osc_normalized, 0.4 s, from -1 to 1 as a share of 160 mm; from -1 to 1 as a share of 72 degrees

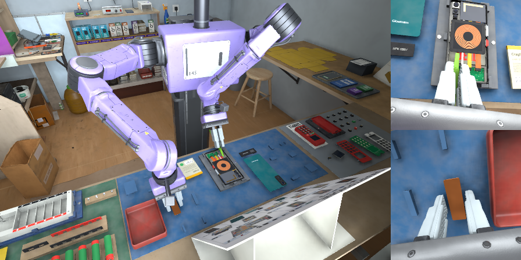R 569 -250 16, 7 9 -99, 14 -99 -9, 30. L 388 -27 50, 65 2 -76, 4 -100 1, 10. Base. Camera 955 -294 618, -75 22 -62, 28 96 0

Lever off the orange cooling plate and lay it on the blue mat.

[0.000, 0.006, 0.028, 0.000, 0.000, 0.000, 0.37, 0.000, 0.000, 0.000, 0.000, 0.000, 0.000, 1.00, 0.000, 0.000, 0.000]
